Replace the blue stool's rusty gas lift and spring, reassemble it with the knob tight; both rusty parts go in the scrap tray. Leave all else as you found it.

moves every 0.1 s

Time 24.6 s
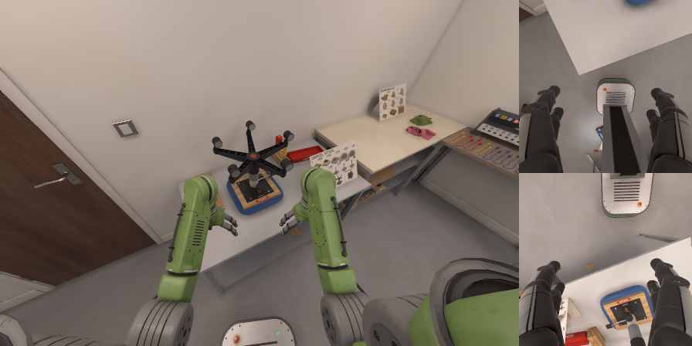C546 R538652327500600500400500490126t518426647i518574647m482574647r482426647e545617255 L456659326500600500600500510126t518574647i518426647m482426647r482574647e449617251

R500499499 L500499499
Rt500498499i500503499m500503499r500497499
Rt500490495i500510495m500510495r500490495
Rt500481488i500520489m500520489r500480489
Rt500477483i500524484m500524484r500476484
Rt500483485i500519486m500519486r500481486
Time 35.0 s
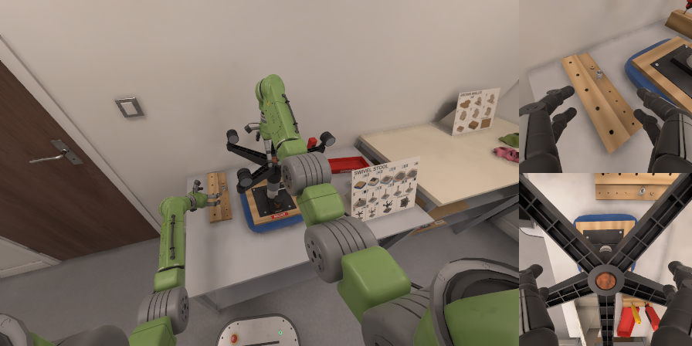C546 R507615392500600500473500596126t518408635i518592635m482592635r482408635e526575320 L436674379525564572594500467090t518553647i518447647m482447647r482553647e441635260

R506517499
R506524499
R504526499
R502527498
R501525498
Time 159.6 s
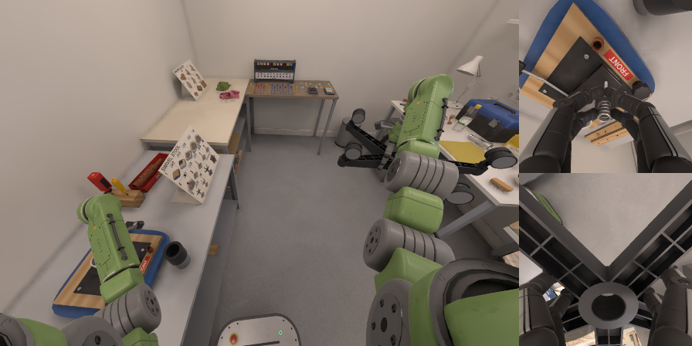C546 R621611377500600500543500590118t517436645i518570644m482546646r482460646e584569311 L371668305479596483565500424000t518505646i518492646m482482646r482515646e430616255

Ri493428494m496425460r497569462
Ri493428494m496425460r497569462 L500501499
Ri493428494m496425460r497569462
Ri493428493m496425459r497569462
Ri493428494m496425460r497569463
Ri493428494m496425460r497569463
Ri493428494m496425460r497569462
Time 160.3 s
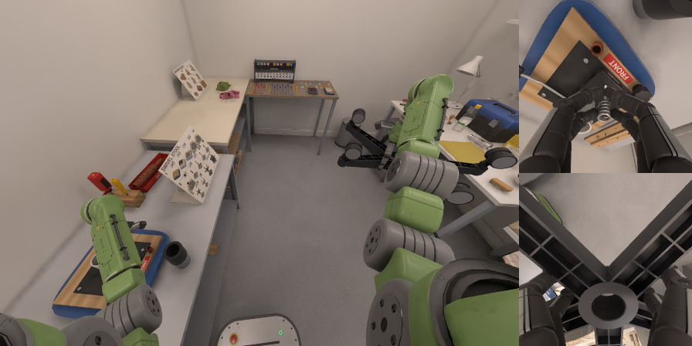C546 R621611377500600500543500590118t517436645i518570644m482546646r482460646e584569311 L371669306480596483565500424000t518505646i518492646m482482646r482515646e430616255

Ri493428494m496425460r497569462
Ri493428494m496425460r497569462
Ri493428493m496425459r497569462
Ri493428493m496425459r497569462
Ri493428494m496425460r497569463 Li500503498
Ri493428494m496425460r497569463 L499506497
Ri493428494m496425460r497569462 L499513497
Ri493428494m496425460r497569462 L499519497
Ri493428494m496425460r497569462 L498522498
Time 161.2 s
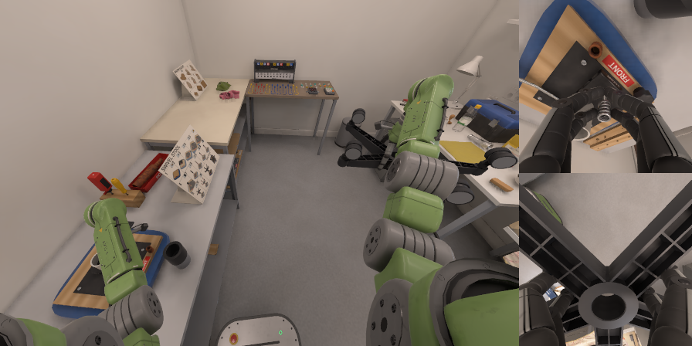C546 R621611377500600500543500590118t517436645i518570644m482546646r482460646e584569311 L371673305480596483565500424000t518504646i518491646m482482646r482515646e430618254

Ri493428493m496425459r497569462 L499521498
Ri493428493m496425459r497569462 L499517498
Ri493428494m496425460r497569463 L499513499
Ri493428494m496425460r497569463 L499509498i500504499
Ri492428494m496425460r497569462 L499505498
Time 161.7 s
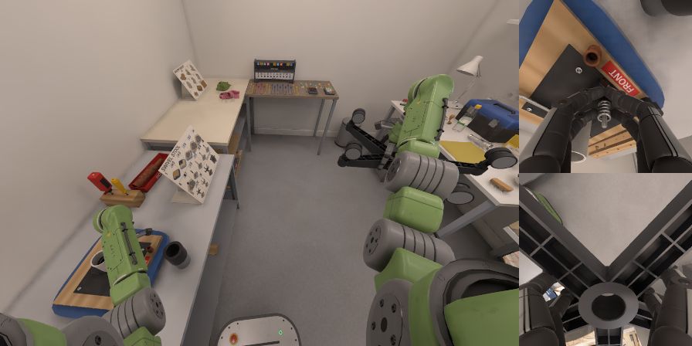C546 R621611377500600500543500590118t517436645i518570644m482546646r482460646e584569311 L371682305480596483565500424000t518504646i518491646m482482646r482515646e431621254

Ri492428494m496425460r497569462 L499502498
Ri492428494m496425460r497569462
Ri492428493m496425459r497569462
Ri492428494m496425460r497569463
Ri492428494m496425460r497569463 Lt500503500i500499499m500503499r500498499
Ri492428494m496425460r497569462 Lt500515501i500489501m500497500r500505500
Ri492428494m496425460r497569462 Lt500522500i500482500m500493500r500510500
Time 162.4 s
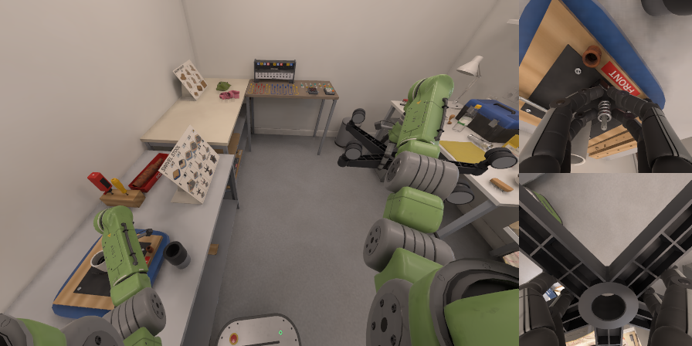C546 R621611377500600500543500590118t517436645i518570644m482546646r482460646e584569311 L371682305480596483565500424004t518509647i518489646m482481646r482517647e431621254

Ri492428494m496425460r497569462 Lt500519500i500483501m500492500r500510500
Ri492428493m496425459r497569462
Ri492428494m496425460r497569463 Lt500503500
Ri492428494m496425460r497569463 Li500499500r500501500
Ri492428494m496425460r497569462 Lt500499500
Ri492428494m496425460r497569462 L499493499i500501500
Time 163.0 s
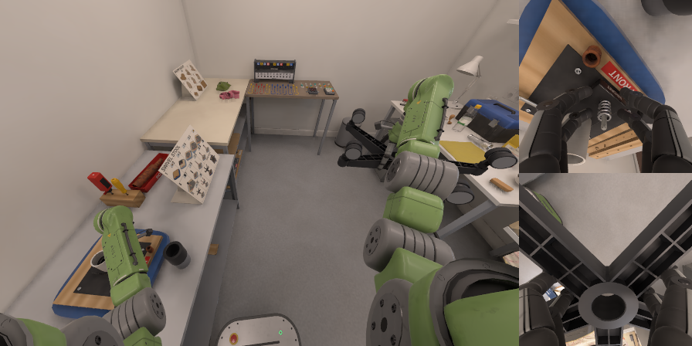C546 R621611377500600500543500590118t517436645i518570644m482546646r482460646e584569311 L371682305480596483565500424039t518528647i518473647m482473646r482527647e431621254

Ri492428494m496425460r497569462 L499485499t500499500
Ri492428494m496425460r497569463 L499477498
Ri492428494m496425460r497569463 L499472497
Ri492428494m496425460r497569462 L498476496500505499500
Ri492428494m496425460r497569462 L496484492501512498500
